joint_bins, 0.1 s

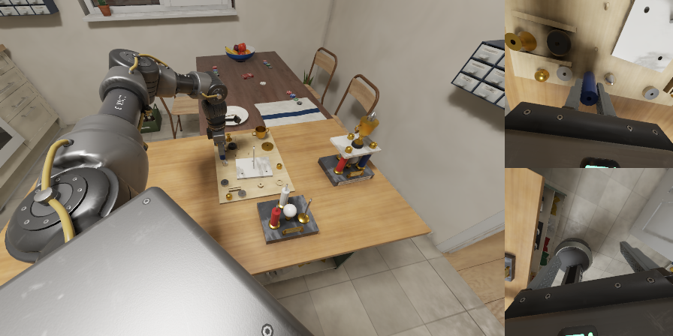R joints 126 40 -128 101 -72 24 146, 527 -352 265, 0 0 -100, 0 -100 0, 110. L joints 97 60 -123 76 -64 10 -110, 500 568 60, 0 -1 -100, -62 -79 0, 25. Torso joints 764. Base. Head 41 48. Camera 110 52 639, 51 44 -74, 65 -76 0

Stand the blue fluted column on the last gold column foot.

128 128 128 128 128 128 128 255 134 130 129 131 121 128 128 45 128 128 128 128 128 128
